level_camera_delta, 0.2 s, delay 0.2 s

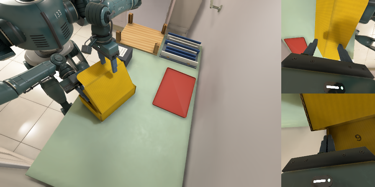R -166 583 310, 69 33 -65, 69 -1 73, 2. L -80 474 416, 10 99 -10, -72 14 68, 66. Base. Camera 1554, 10 85 51, 99 -12 0

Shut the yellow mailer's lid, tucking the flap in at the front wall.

R500499499501500500499 L513541489499500498500 B500500500
